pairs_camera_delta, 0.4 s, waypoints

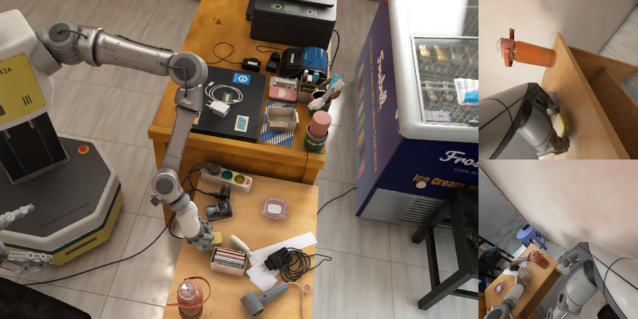R -443 162 908, 57 -6 82, 36 92 -18, 104, tips 9 -10 133, 25 112 135, 7 113 135, -11 113 131. L -94 244 1299, 57 40 72, -17 -80 58, 29, tips 14 -20 134, 16 -83 135, 7 -47 80, -11 -43 71. Camera 1212, 7 -60 -80

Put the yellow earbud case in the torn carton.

R: position x=+0 y=+0 z=+0 rotation rx=+0.0 ry=+0.1 rz=-0.1 | L: position x=+0 y=+2 z=+3 rotation rx=-0.2 ry=+0.1 rz=+0.0 grip=-2 thumb thumb_x=+0 thumb_y=-2 thumb_z=+0 index index_x=+0 index_y=+4 index_z=+0 middle middle_x=+0 middle_y=+0 middle_z=+1 ring ring_x=+0 ring_y=+0 ring_z=+1
